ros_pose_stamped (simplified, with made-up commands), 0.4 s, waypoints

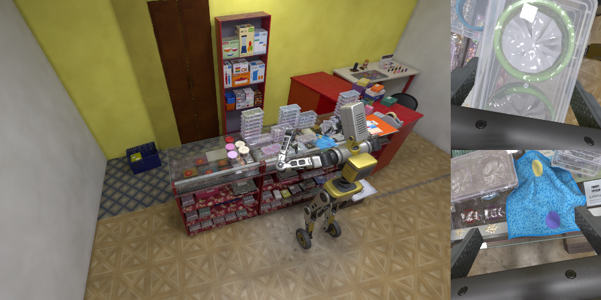R 429 -190 1084, 50 0 -87, 0 -100 0, 110. L 370 243 1068, 2 -34 -94, -100 -7 0, 99. Base. Camera -770 1192 2359, 71 -21 -68, -32 -95 -5
right_pose: {position: {x: 0.4292, y: -0.1903, z: 1.0844}, orientation: {x: -0.966, y: -0.001, z: -0.257, w: 0.001}}
right_gripper: {position: 0.1100}
left_pose: {position: {x: 0.3702, y: 0.2431, z: 1.0681}, orientation: {x: 0.720, y: -0.673, z: 0.125, w: 0.119}}
left_gripper: {position: 0.0995}
base: {forward: 0.0000, left: 0.0000, turn_left: 0.000}

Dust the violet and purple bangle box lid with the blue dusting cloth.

right_pose: {position: {x: 0.4290, y: -0.1903, z: 1.0845}, orientation: {x: -0.966, y: -0.001, z: -0.257, w: 0.002}}
left_pose: {position: {x: 0.3700, y: 0.2431, z: 1.0687}, orientation: {x: 0.720, y: -0.673, z: 0.126, w: 0.118}}
left_gripper: {position: 0.0932}
base: {forward: 0.0179, left: 0.0000, turn_left: -0.001}
